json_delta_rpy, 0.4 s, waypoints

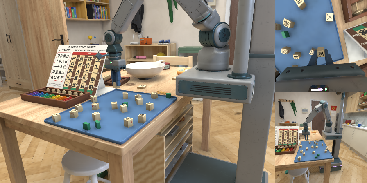R 473 245 84, 1 0 -100, 97 -25 1, 23. Base. Camera -158 1058 334, 51 -81 -28, -85 -52 -5

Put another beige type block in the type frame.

{"arm": {"position": {"x": 12.3, "y": -82.9, "z": 2.2}, "rotation": {"roll": -0.5, "pitch": 0.7, "yaw": 40.0}, "grip": 0.12}}
